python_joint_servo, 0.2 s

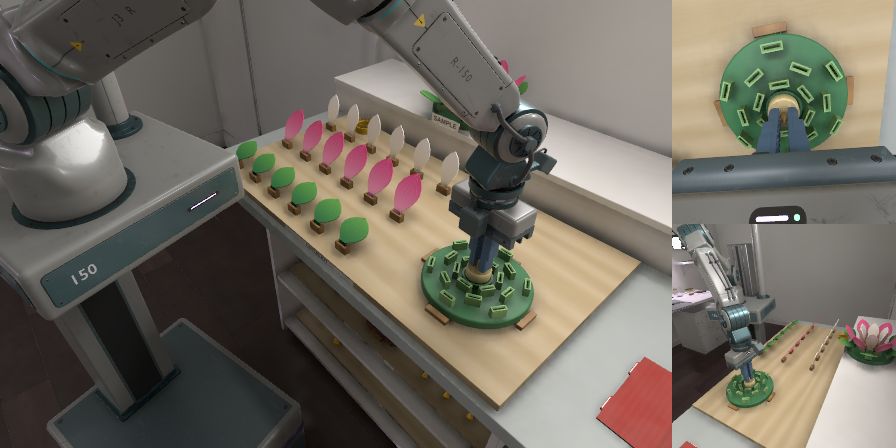R joints -17 57 25 85 -31 42 -17, 561 330 74, 3 3 -100, 95 -32 2, 8. Torso joints 572. Base. Camera 689 -186 549, -48 61 -63, 79 61 -2
arm.servo_j([-0.296, 0.994, 0.442, 1.479, -0.538, 0.742, -0.297])
arm.gripper.move(0.008)
torso.move(0.572)
base.move(0.000, 0.000, 0.000)

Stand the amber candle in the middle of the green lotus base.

arm.servo_j([-0.301, 1.009, 0.435, 1.475, -0.542, 0.731, -0.294])
arm.gripper.move(0.006)
